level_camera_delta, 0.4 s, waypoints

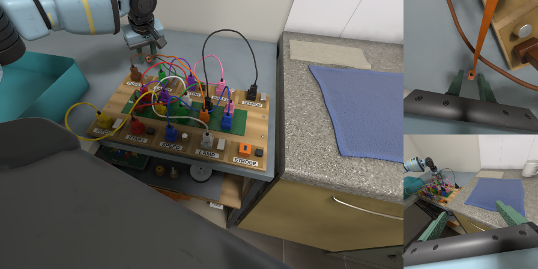R 446 162 15, -34 40 85, 93 -1 38, 110. L -187 377 590, -15 95 26, -86 0 -50, 33. Base. Head 28 55. Camera 1262, 0 82 57, 100 0 0

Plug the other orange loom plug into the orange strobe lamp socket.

R500500500 L500500501500500500467
